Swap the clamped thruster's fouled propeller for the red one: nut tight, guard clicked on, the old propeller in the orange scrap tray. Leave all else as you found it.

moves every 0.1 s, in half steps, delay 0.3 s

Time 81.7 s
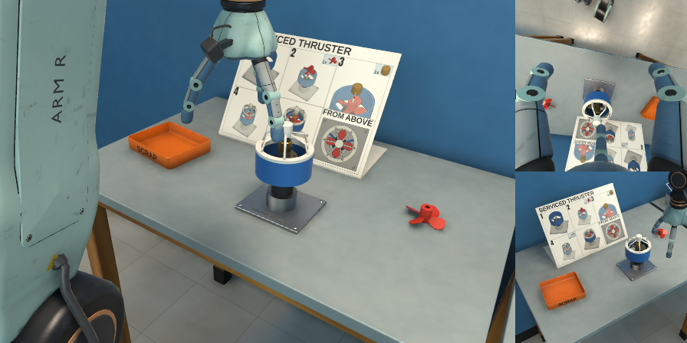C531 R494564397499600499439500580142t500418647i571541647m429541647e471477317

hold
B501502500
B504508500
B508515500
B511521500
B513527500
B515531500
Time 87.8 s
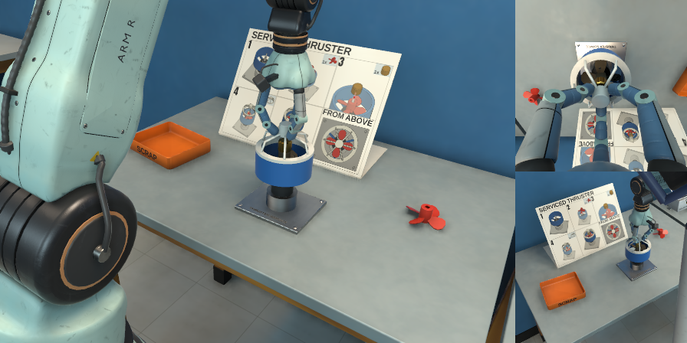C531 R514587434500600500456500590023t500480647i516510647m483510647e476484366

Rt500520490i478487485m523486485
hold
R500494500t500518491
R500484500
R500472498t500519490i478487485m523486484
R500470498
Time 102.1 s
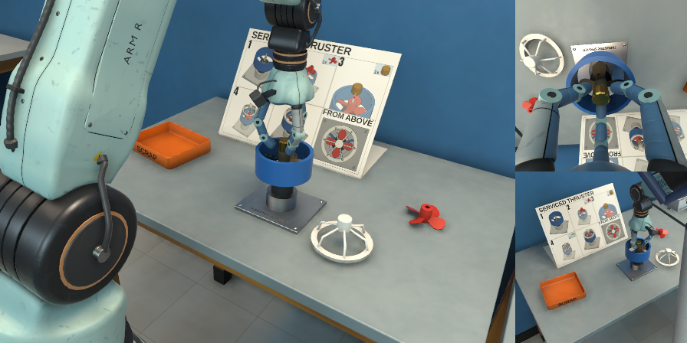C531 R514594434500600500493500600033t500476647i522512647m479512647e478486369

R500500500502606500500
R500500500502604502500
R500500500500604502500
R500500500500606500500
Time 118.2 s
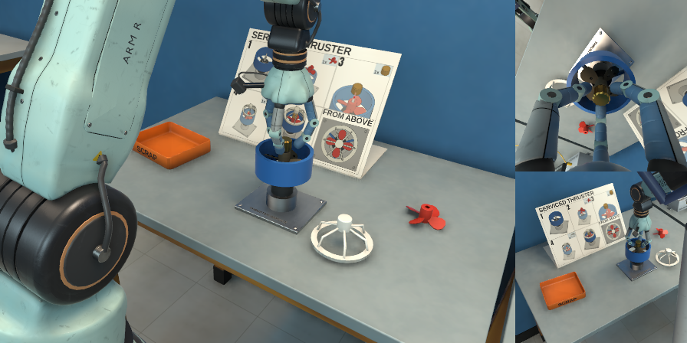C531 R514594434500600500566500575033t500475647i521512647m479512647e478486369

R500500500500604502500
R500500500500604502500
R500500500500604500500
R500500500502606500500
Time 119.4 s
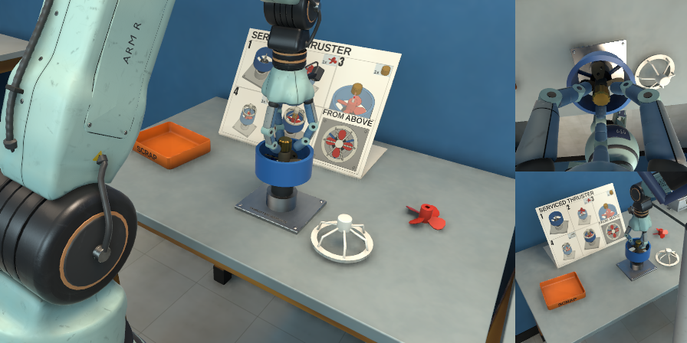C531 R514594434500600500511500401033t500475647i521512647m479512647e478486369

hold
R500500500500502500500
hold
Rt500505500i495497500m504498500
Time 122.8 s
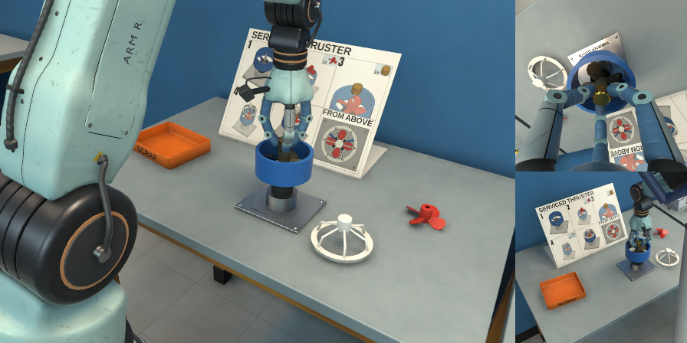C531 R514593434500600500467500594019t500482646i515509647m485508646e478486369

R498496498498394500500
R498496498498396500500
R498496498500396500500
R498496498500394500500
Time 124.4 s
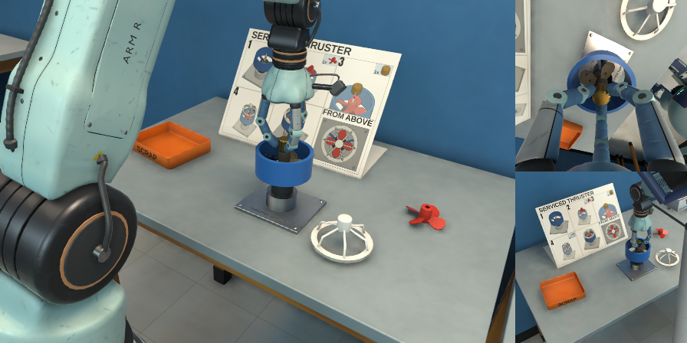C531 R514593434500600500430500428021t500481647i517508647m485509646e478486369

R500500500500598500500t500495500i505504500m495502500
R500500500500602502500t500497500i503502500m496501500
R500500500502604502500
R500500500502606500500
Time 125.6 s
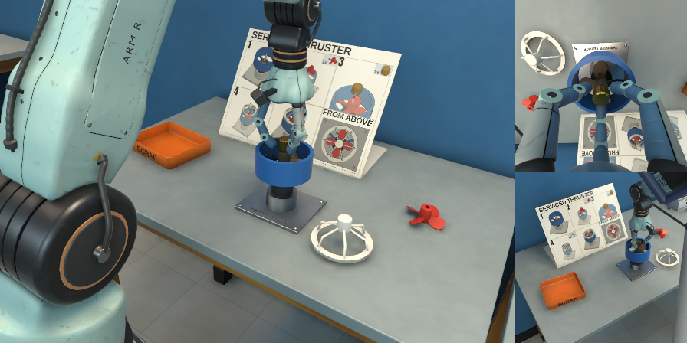C531 R514593434500600500490500599033t500475647i521512647m479512646e477486368

R500500500502604500500
R500500500502592500500
R500500500500576502500
R500500500500544500500
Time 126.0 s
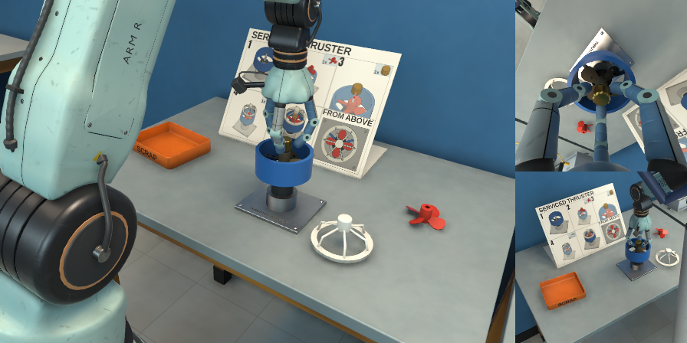C531 R514593434500600500555500583033t500475647i521512647m479512646e478486368

hold
R498500500500502500500
R500500500
Rt500506500i495497500m504498500
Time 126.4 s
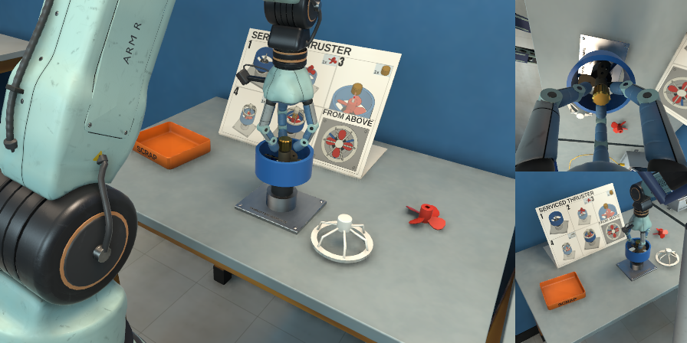C531 R514593434500600500581500558033t500475647i521512647m479512646e477486368

hold
Rt500506499i494497499m504498500
Rt500506499i497498499m504497500
Rt500501500i499500499m504497500
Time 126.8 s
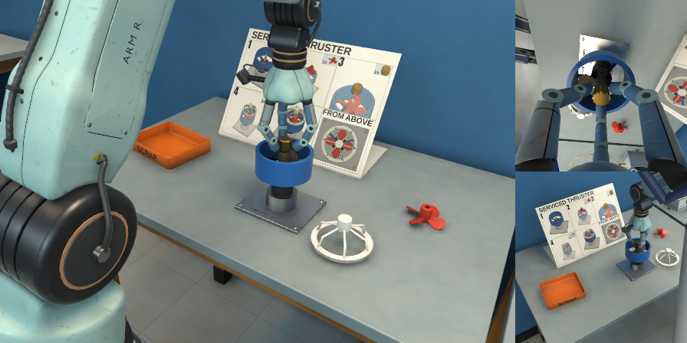C531 R514593434500600500582500558026t500480647i518510647m481511647e478486369

Ri498499499m501500500
Rt500505497i491495496m506497496
Rt500510495i486492493m511494494
R500500500500494500500m511493494
R500500500500466500500
R500498500500436500500i488493494
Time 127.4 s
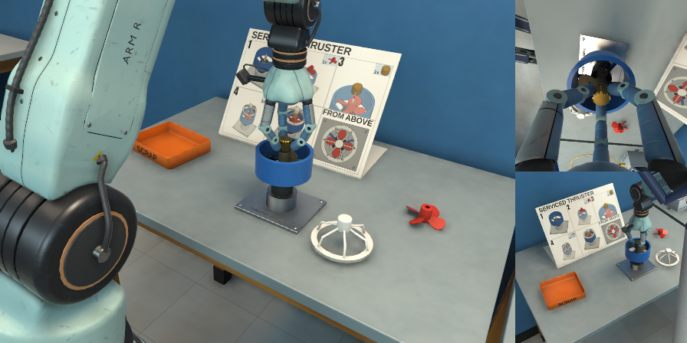C531 R514593434500600500581500558020t500482646i516509647m484509646e478486369

R500498500500414500500
R500498500500402500500t500510496i488492494m512494494
R500498500498398498500t500511495i487491493m514493493
R500498500498396498500t500512495i485490492m516493492
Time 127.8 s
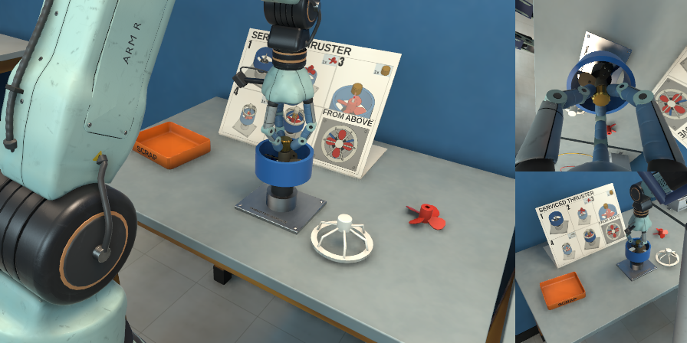C531 R514594434500600500550500587020t500482646i515509646m484508646e478486369

R500498500500396500500t500513494i484490491m516492491
R500498500500396500500
R500498500500396498500
R500496500500396498500
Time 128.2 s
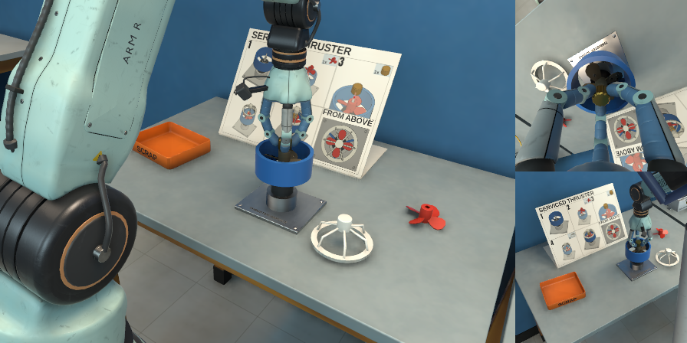C531 R514593434500600500473500596019t500483646i515509646m484509646e478486368

R500496500498398500500
R500496500498396500500
R500496500500396498500
R500496500500394498500
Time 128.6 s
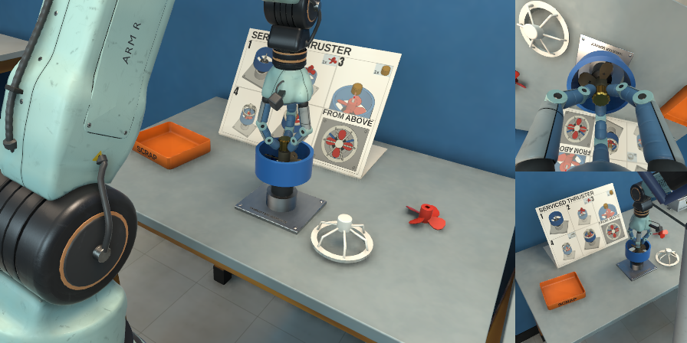C531 R514593434500600500418500557019t500483646i515509646m484508646e478486368

R498496500500394498500
R498496500500398500500
R500498500498408500500
R500500500498422500500
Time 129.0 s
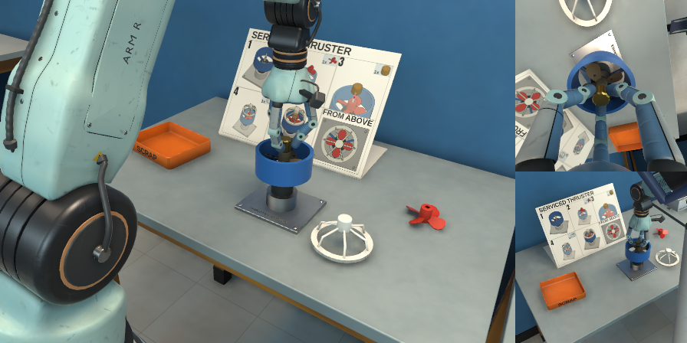C531 R514593434500600500402500481019t500483646i515508646m484509646e477485368

R500500500500454500500
R500500500
Rt500511495i487492493m513493493
Rt500509496i490493495m511495495
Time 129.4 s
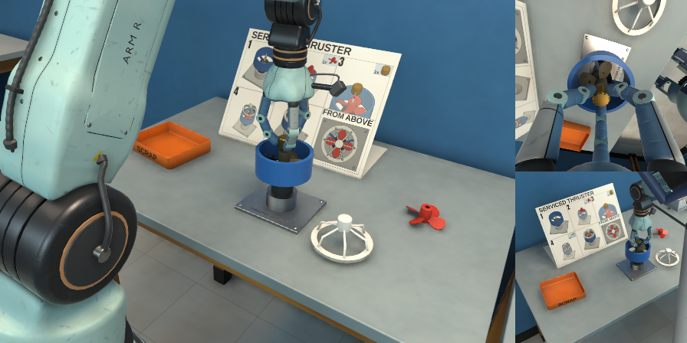C531 R514593434500600500432500426019t500483646i515508646m484509646e478486368

R500498500
R500486500
R498474500500502500500i488494494m511494495
R492468506500510500500
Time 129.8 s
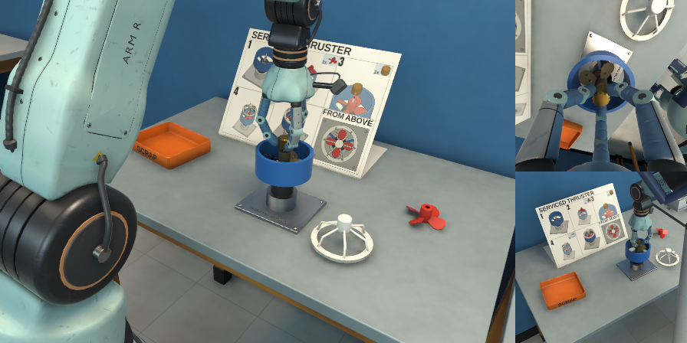C531 R514593434500600500434500425020t500483646i516508647m485509646e477486368

R484468516500524500500i487493493m511493494
R469478537500542500500t500511495i486492493m513492493
R454490555500560500500t500512494i485491491m515491492
R444502566500576502500t500513494i484491491m516491491
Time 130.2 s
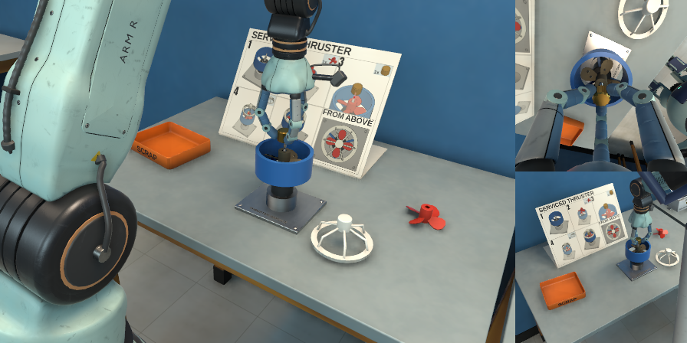C531 R512586435500600500428500431020t500483646i516509647m484509646e476484367

R442512568502586502500
R444524566502590500500
R446536560502590500500
R457552547502586502500
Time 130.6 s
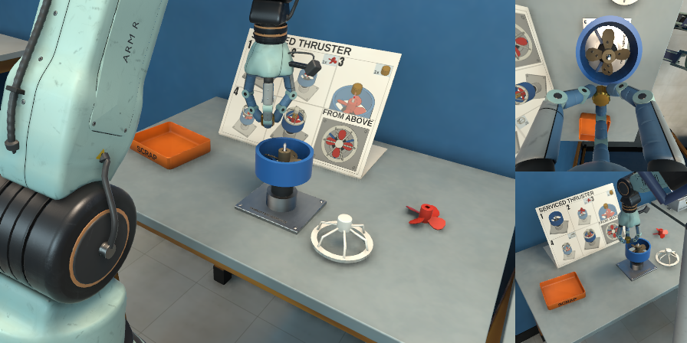C531 R501586449500600500402500479019t500483646i515508646m484509646e474487374

R471568535502580502500
R487584518502570502500
R496592506502558502500
R500596500502536502500
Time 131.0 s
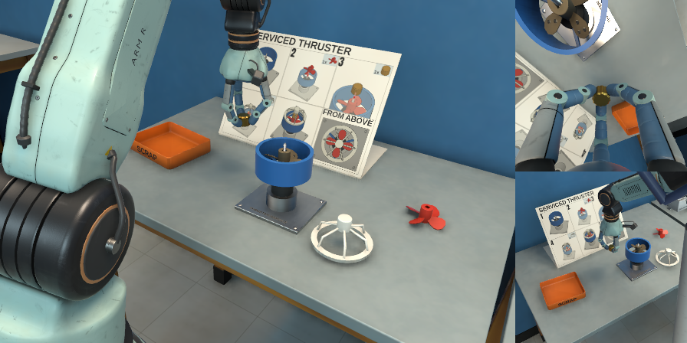C531 R492595459500600500406501535019t500483646i515509646m484509646e474493385

R500590500
R500576498
R500554500
R500536500
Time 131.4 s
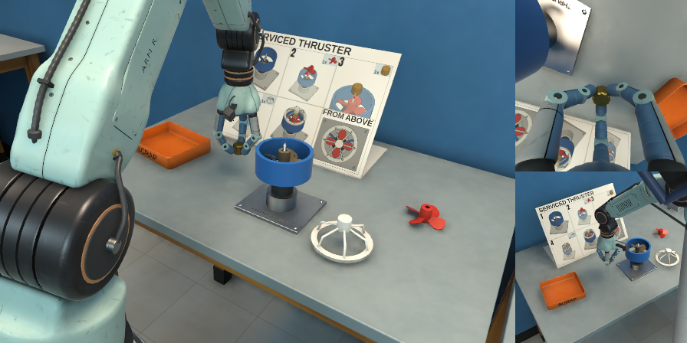C531 R491616460500600500425500566019t500483646i515509646m484509646e476501394

R500524500
hold
R500502498
hold
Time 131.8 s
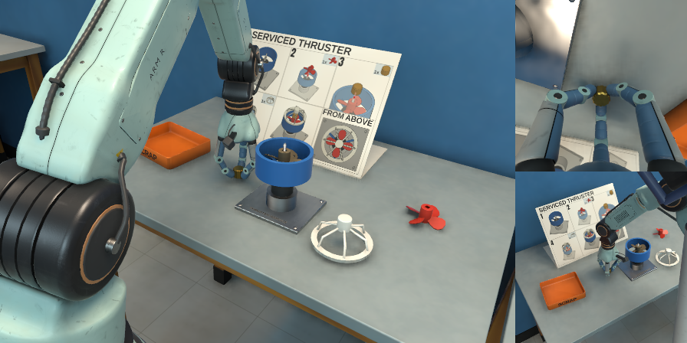C531 R491627460500600500425500566019t500483646i515509646m484509646e477506398

R500500500
Rt500509496i488493494m512493494
Rt500503498i496498498m504498498
Rt500499500i501501500m499501500
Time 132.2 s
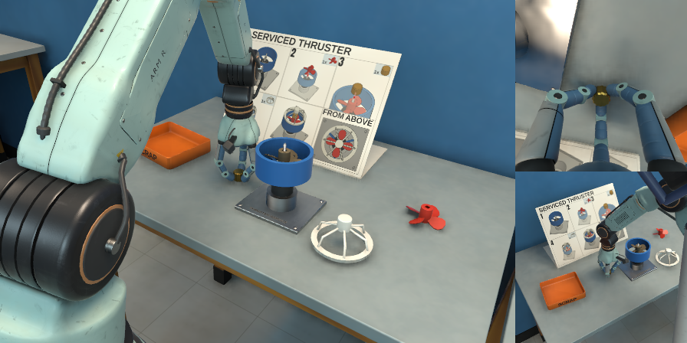C531 R491628460500600500424499566020t500482646i516509647m484509646e477506398

Rt500497500i503502500m497502500
Rt500495500i504502500m496502500
Rt500493500i506504500m494504500
Rm496502500
Ri503502500
R500498500
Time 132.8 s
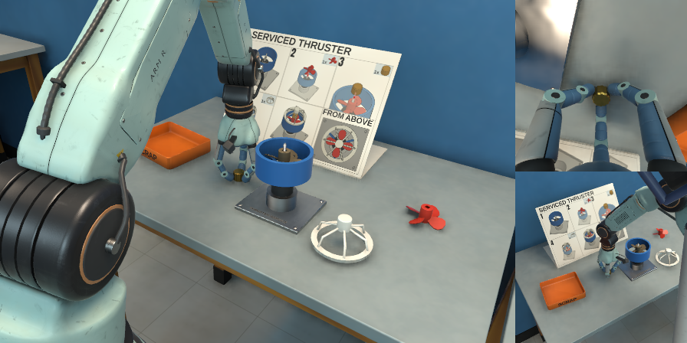C531 R491628460500600500424499566030t500477646i520511647m480512646e477506398

R500482500
R500462500
R500438500
R500418500
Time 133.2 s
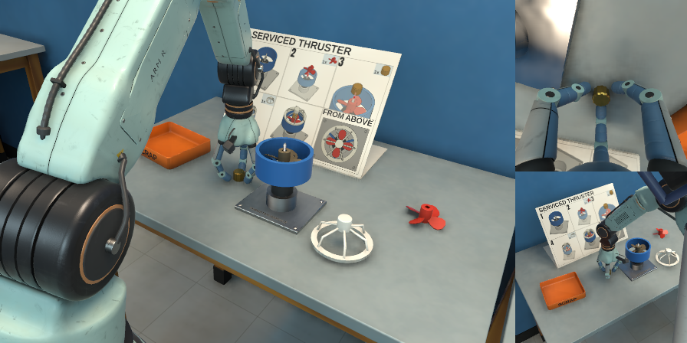C531 R491626460500600500424499566036t500474646i523513647m478513646e477505397

R500408500
R500404498
R506410492
R516422484498500500500
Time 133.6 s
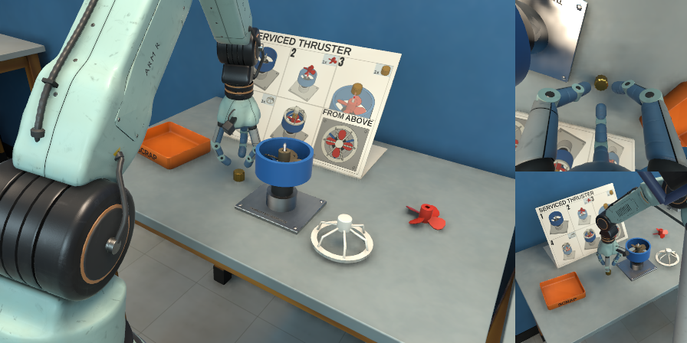C531 R491610460500600501424499566036t500474646i523513647m477513646e475497390

R533438465
R546454447
R556470436
R562480428
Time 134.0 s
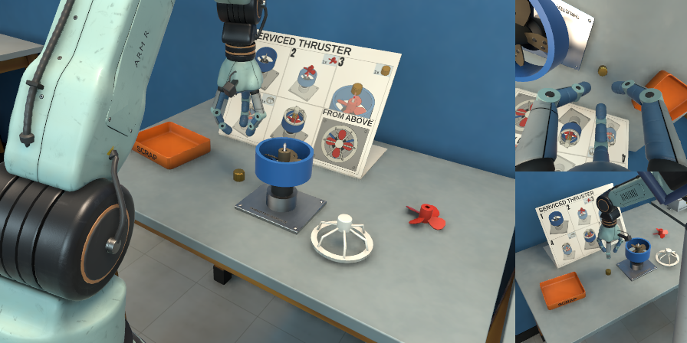C531 R493594457500600501424500565036t500474646i523513647m477513646e474491380

R562492428
R556500436498500498500
R541514455
R525526471
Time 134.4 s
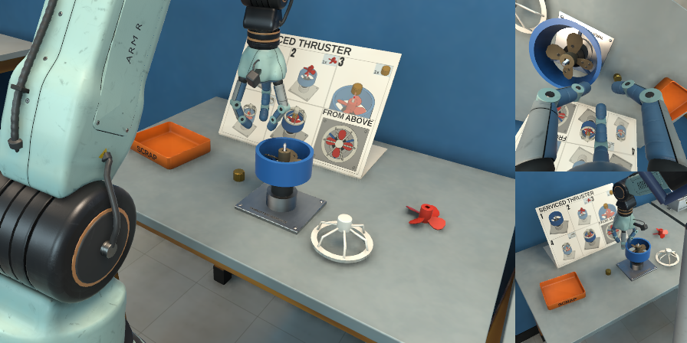C531 R507588441499600501424499565036t500474646i523513647m477513646e476486370

R512536488
R504540496
R500536500
R500526500
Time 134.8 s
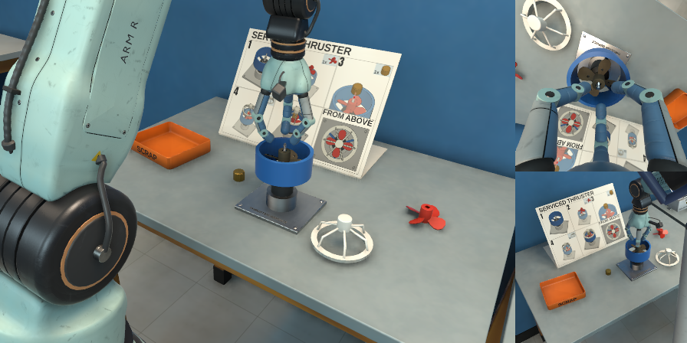C531 R514592434500600500425500566036t500474646i523513647m477513646e477485368

R500514500
hold
hold
Rt500504500i496497500m504498500
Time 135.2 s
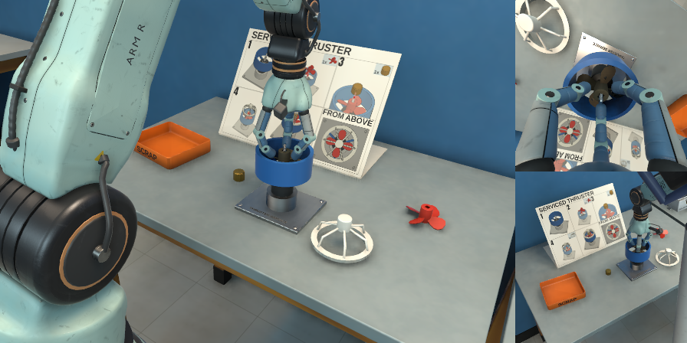C531 R514599434500600500424500566036t500474646i523513647m477513646e479487371

hold
Rt500504500i495497500
Rt500504500i495498500m504498500
Rt500504500i495498500m504498500
Rt500504500i495497500m504498500
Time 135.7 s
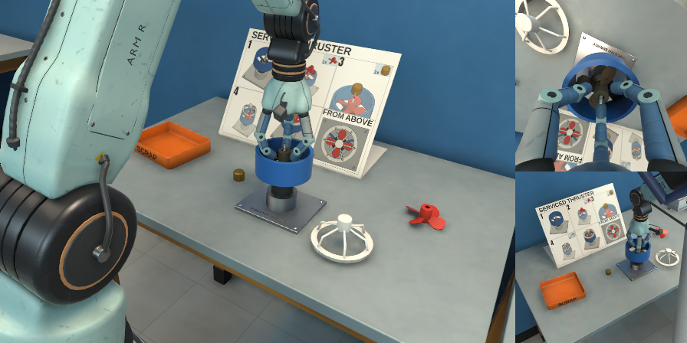C531 R514599434500600500424500566029t500477646i520511647m480511646e479487371

Rt500504500i495497500m504498500
Rt500502499i495497498m504498498
R500502500t500508496i488493493m511493494
Rt500514492i481489487m518489488
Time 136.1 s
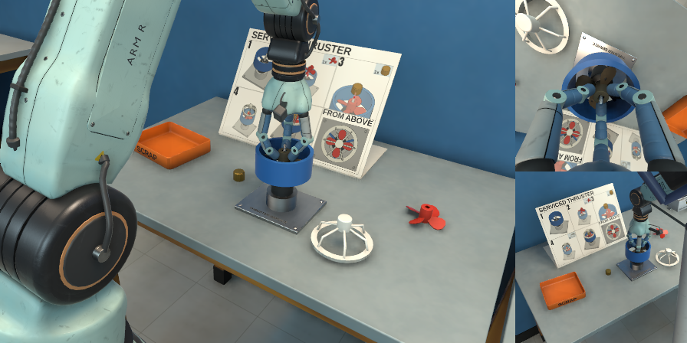C531 R514598434500600500425500566021t500482647i515509648m483510647e479487371

R500498500t500515492i480489487m520489488
R500484500
R500468500
R500460500m519489489
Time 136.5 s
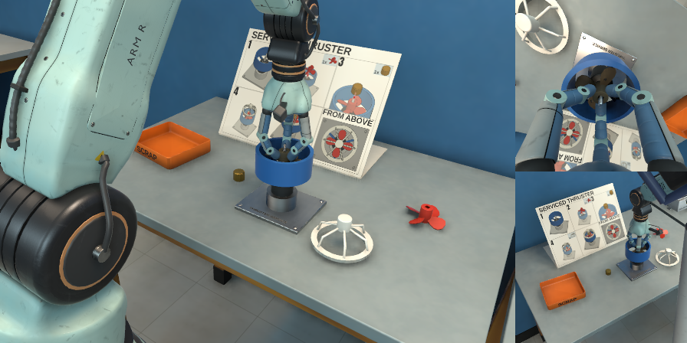C531 R514598434500600500424500566018t500483646i513508646m485509646e479487371

R500456500
R498452502
R492454506
R477466521
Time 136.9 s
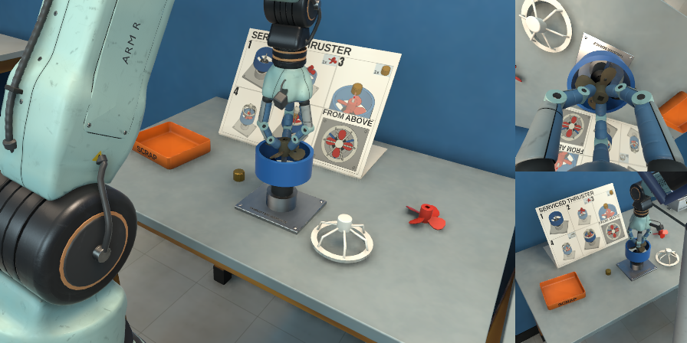C531 R514589434500600500424500566018t500483646i513508646m485508646e477485367

R457478537
R438490556
R424496566
R420500570
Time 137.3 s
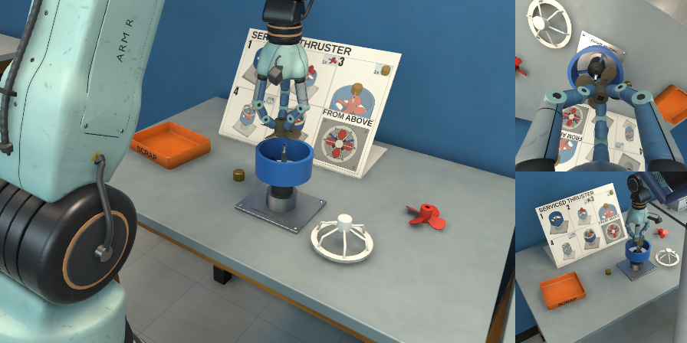C531 R507582440500600500425500566018t500483646i513508646m485508646e474484367

R420504570502500502500
R420506570
R420508570
R422510570
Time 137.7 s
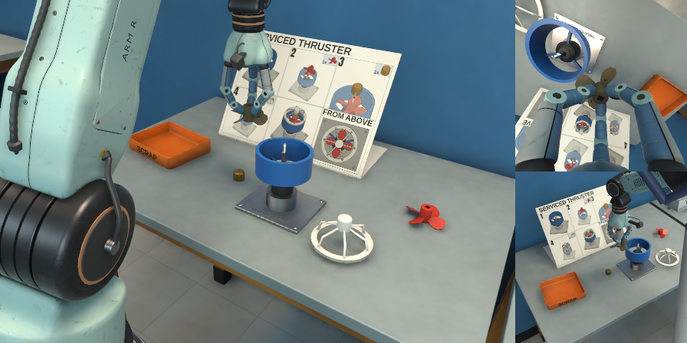C531 R491582453501600500424501566018t500483646i513508646m484508646e471487375

R422512568
R422518568
R424522568
R424530566i482488488
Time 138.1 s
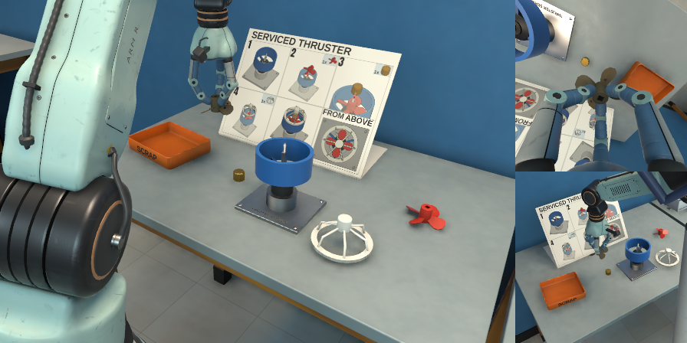C531 R472585471501600500424501566018t500483646i513508646m484508646e467493387

R426536564
R432546560
R438558556
R449570545
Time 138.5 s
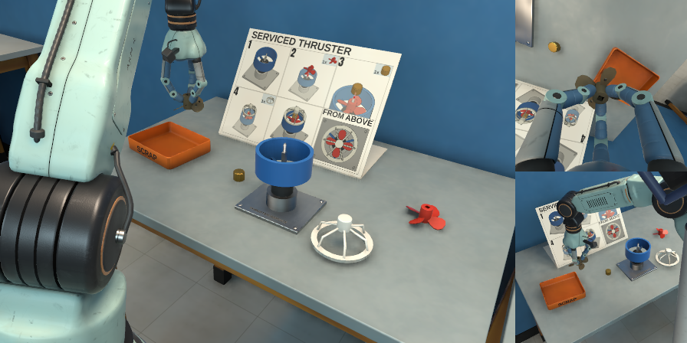C531 R457591484500600499424501565018t500483646i514508646m485508646e460503401

R463576533
R481562519
R494542506
R500522502
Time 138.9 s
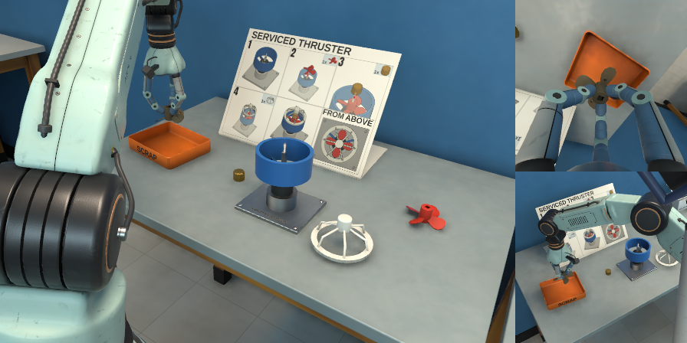C531 R445607494500600499424501566018t500483646i514508646m485508646e453516412

hold
hold
hold
R500518500
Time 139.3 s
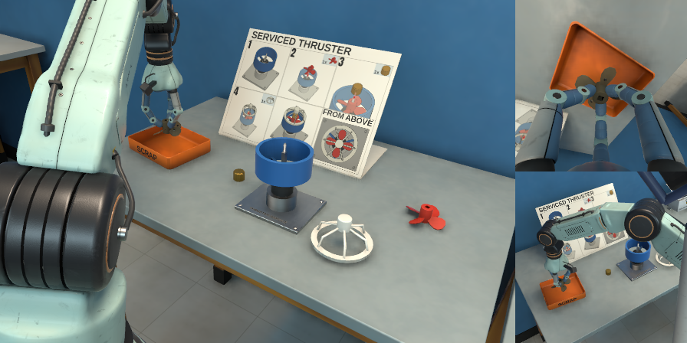C531 R444611495500600500424500566018t500483646i514508646m485508646e453519413

R500536500
R500544500
R500544500
R500536498
R500524500
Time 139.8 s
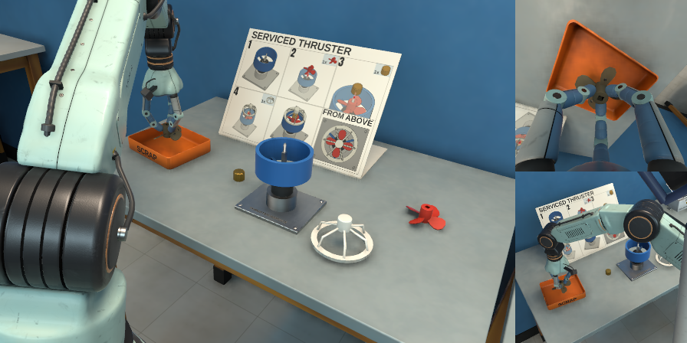C531 R444616495500600500424500566018t500483646i514508646m485508646e453521415

hold
hold
R500500500
hold
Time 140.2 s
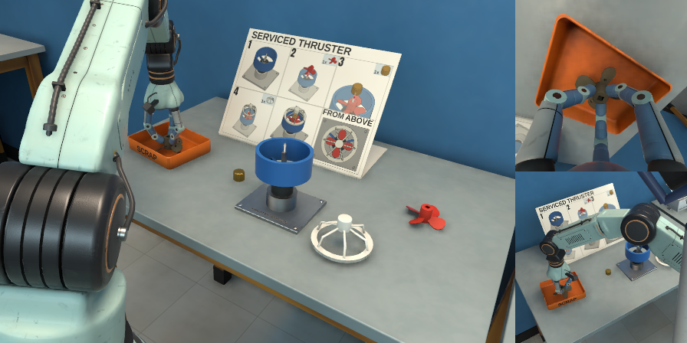C531 R444623495500600500424500566018t500483646i514508646m485508646e453524416

Rt500511495i486491492m515492492
Rt500504499i495497498m505497498
Rt500499500i501500500m499500500
Rt500497500i503501500m497501500
Rt500496500i503502500m497502500
hold
Ri504503500
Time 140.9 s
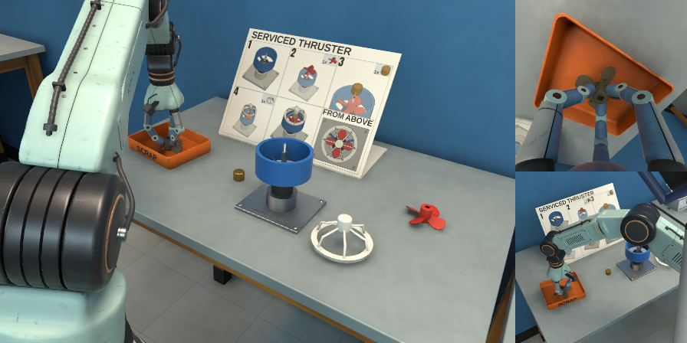C531 R444623495500600500424500566021t500481646i515509647m483509646e453523416

Rt500499500m499501500
R500496500t500499500m499501500
R500482500t500499500m499501500
R502464500i501500500
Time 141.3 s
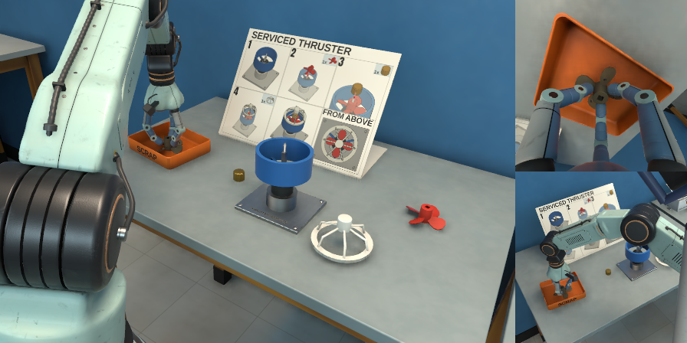C531 R444623495500600500424500566028t500478646i519511647m481511646e453524416

R510442496500502500500
R522426487
R543424477500502500500
R563432468
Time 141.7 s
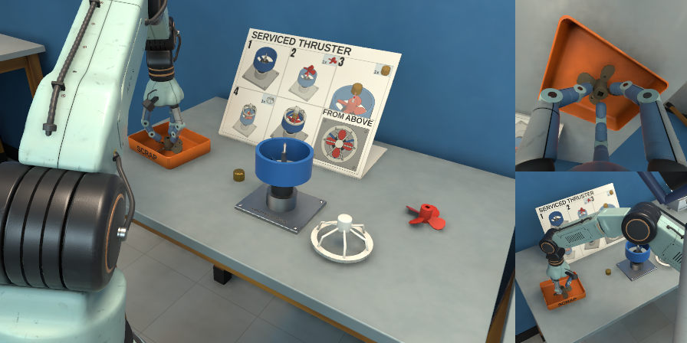C531 R445618494500600500425500566031t500477646i520512647m480512646e454520414

R579444462498502500500
R587458457498504500500
R591468455
R593474453500502500500
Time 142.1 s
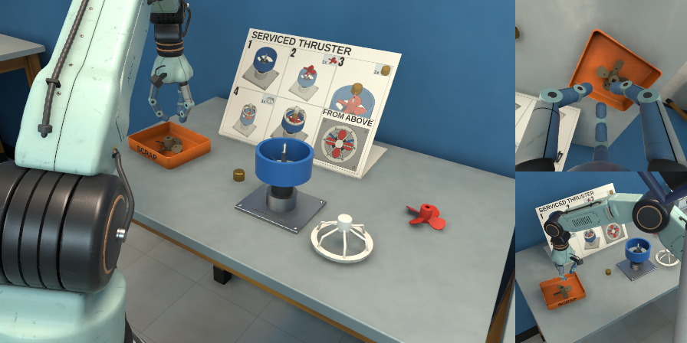C531 R458601488500600501426500567031t500477646i521512647m480512646e460509405

R593480453500504500500
R593484453
R593486453498502498500
R593490453498504498500
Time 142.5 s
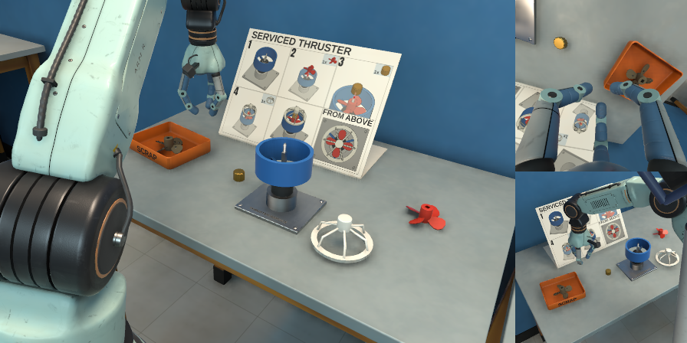C531 R476595479499600501427499568031t500477646i521512647m480512646e469501396

R593494453
R593494455500504500500
R595496453
R595496453498504498500
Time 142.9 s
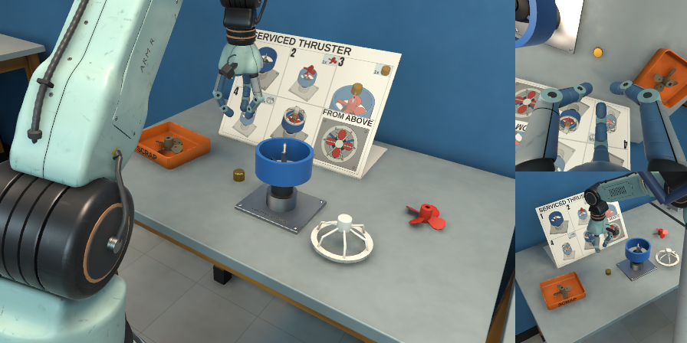C531 R496593468500600501429499570031t500477646i521512647m480512646e476497389

R595498451498504498500
R595500453500504498500
R595502453
R595504453498502498500
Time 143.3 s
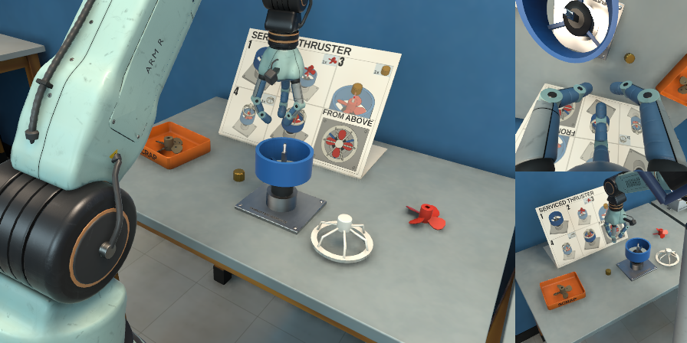C531 R517592458499600500431499572031t500477646i521512647m480512646e484497384

R595506453498504500500
R593508453500504500500
R593510453500504498500
R595514453
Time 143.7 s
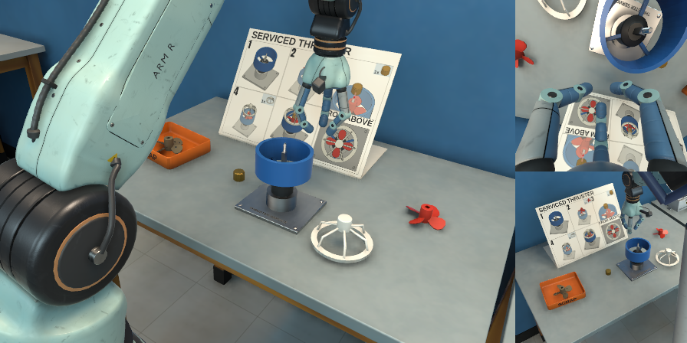C531 R541592446499600500433499574031t500477646i521512647m480512646e492499381

R593520453498502498500
R593524453500504498500
R591532455500504498500
R585542458
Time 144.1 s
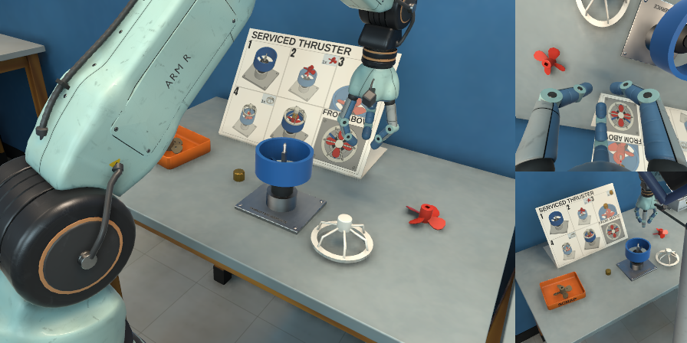C531 R562595436499600500434499576031t500477646i521512647m480512646e501505380

R571556464500502500500
R555562472
R532556485500502498500
R512542496
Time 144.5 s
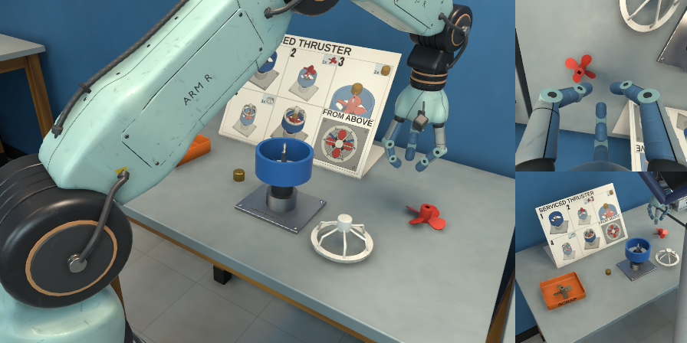C531 R578603428499600500436499577031t500477646i521512647m480512646e513515379

R502520498
hold
R500500500
hold
